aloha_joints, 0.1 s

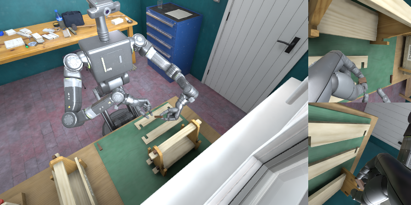R joints 47 28 -55 123 37 -63 -69, 467 12 151, 90 15 -42, -31 88 -35, 13, tips 15 27 124, 15 67 126, 6 43 67, -10 40 59, -22 40 54. L joints 55 29 -39 74 96 -81 69, 524 68 156, -45 -88 -17, -59 16 79, 1, tips 16 -34 125, 16 -56 126, 6 -45 63, -10 -42 56, -22 -42 51. Torso joints 284. Base. Camera 908 -284 880, -52 39 -75, 59 81 1
[0.957, 0.506, -0.682, 1.300, 1.677, -1.414, 1.207, 0.01, 0.016, -0.034, 0.125, 0.016, -0.056, 0.126, 0.006, -0.045, 0.063, -0.010, -0.042, 0.056, -0.022, -0.042, 0.051, 0.814, 0.496, -0.960, 2.143, 0.640, -1.102, -1.202, 0.14, 0.015, 0.027, 0.124, 0.015, 0.067, 0.126, 0.006, 0.043, 0.067, -0.010, 0.040, 0.059, -0.022, 0.040, 0.054, 0.284, 0.000, 0.000, 0.000]

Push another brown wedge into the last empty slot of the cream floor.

[0.949, 0.572, -0.657, 1.320, 1.639, -1.391, 1.099, 0.00, 0.017, -0.045, 0.121, 0.018, -0.045, 0.122, 0.006, -0.045, 0.063, -0.011, -0.042, 0.056, -0.021, -0.042, 0.051, 0.771, 0.619, -0.881, 2.146, 0.788, -1.055, -1.176, 0.15, 0.015, 0.025, 0.124, 0.015, 0.068, 0.126, 0.006, 0.043, 0.070, -0.010, 0.040, 0.062, -0.021, 0.040, 0.058, 0.284, 0.000, 0.000, 0.000]
